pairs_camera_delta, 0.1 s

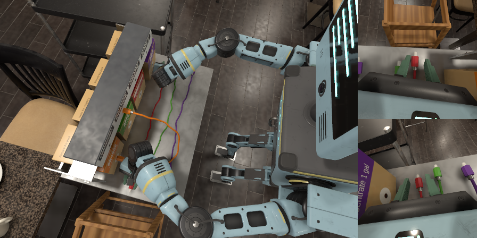R -58 -293 1017, 9 -52 85, 98 20 2, 40. L -207 279 810, -31 77 55, -90 -42 7, 36. Base. Camera 1717, 9 -33 -94

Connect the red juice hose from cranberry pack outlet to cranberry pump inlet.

R: position x=-3 y=+1 z=+2 rotation rx=+0.1 ry=-0.1 rz=-0.2 | L: position x=+0 y=+0 z=-1 rotation rx=+0.0 ry=-0.1 rz=+0.2 | base forward=+0 left=+0 turn_left=+0.0
